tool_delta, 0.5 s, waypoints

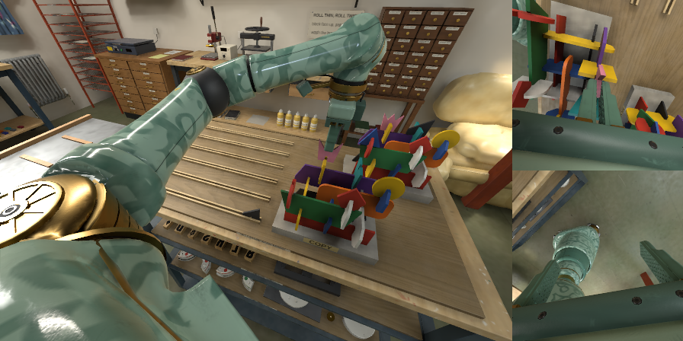R 413 229 -88, 0 100 0, 69 0 -72, 110. L 181 271 408, 0 100 0, 36 0 93, 5. Base. Head 46 41. Camera 521, 0 66 76, 100 0 0

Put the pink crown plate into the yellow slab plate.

R500500500 L500500512500500500495 B500500500
